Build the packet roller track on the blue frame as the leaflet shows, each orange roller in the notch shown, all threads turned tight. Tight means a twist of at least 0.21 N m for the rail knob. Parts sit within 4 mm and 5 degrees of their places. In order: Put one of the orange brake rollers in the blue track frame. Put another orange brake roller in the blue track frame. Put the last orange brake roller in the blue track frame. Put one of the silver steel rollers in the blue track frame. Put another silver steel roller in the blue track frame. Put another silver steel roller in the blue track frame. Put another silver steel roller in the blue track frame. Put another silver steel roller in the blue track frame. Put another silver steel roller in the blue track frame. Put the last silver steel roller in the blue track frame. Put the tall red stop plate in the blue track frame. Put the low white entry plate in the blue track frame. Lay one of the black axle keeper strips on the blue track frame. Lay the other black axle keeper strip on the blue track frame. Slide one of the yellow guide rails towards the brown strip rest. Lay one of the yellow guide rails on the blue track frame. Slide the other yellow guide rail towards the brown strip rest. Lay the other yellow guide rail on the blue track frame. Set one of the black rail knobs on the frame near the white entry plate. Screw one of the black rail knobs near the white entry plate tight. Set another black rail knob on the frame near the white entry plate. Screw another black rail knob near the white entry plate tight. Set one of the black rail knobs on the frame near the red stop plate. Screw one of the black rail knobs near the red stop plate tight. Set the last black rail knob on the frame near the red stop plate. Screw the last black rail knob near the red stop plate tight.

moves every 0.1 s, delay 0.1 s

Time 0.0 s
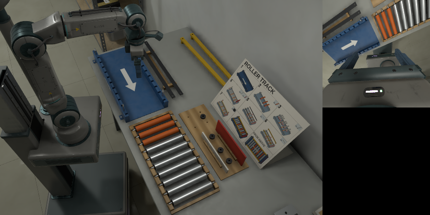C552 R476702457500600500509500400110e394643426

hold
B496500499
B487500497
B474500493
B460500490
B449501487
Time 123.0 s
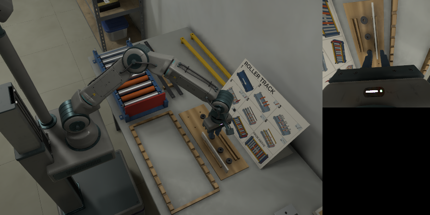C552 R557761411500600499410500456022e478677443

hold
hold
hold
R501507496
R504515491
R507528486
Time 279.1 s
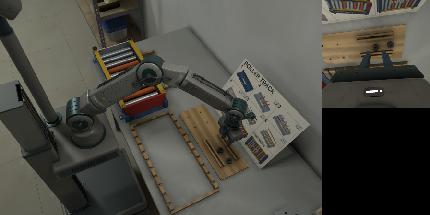C552 R571770408500600500542500409033e491683434

R494535498
R496531499
R498526500
R500520500
R500511499
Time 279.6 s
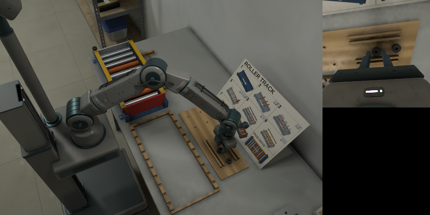C552 R568786408500600500542500409033e494687434

hold
R500500500
R500500500500500500483
hold
hold
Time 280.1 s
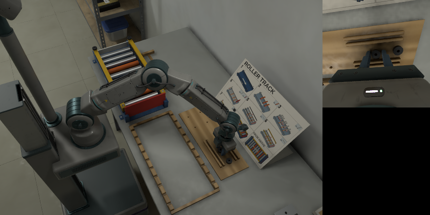C552 R568789408500600500542500409029e495689434

hold
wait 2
R500491500e498498505
R500482500e496494505
R500468501e492487502
R499459501
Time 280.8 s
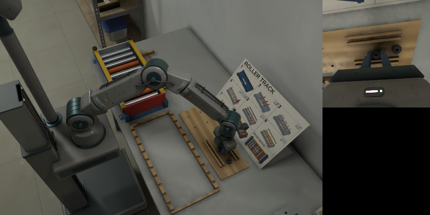C552 R568786408500600500542500409027e494688435

R497452504500502500500
R492452508500504501500
R484461517500507501500
R477472525500510500500
R469485534500514500500
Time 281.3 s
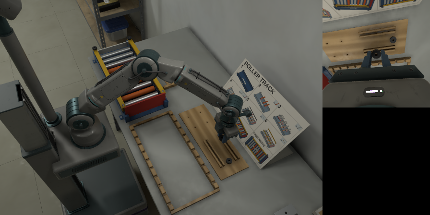C552 R565764411500600500537500407027e485677437

R464493540500516501500
R461499542500517501500e467479528
R461499543500517500500
R460500543500517500500
R461500542500517501500
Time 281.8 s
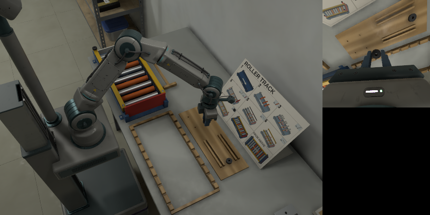C552 R548760431501600500510500401027e469664449

R461500542500518501500
R461500543500518501500
R461499543500517500500
R461500542500517500500
R461500542500517500500e467491512
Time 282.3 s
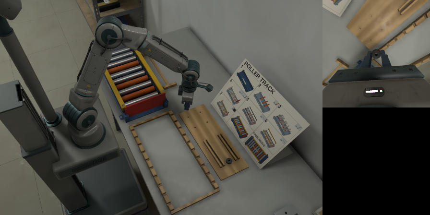C552 R528760453501600499479499402027e451657457

R461500542500518500500
R461499542500517501500
R463500540500516501500
R469501534500514500500
R476504527500511500500
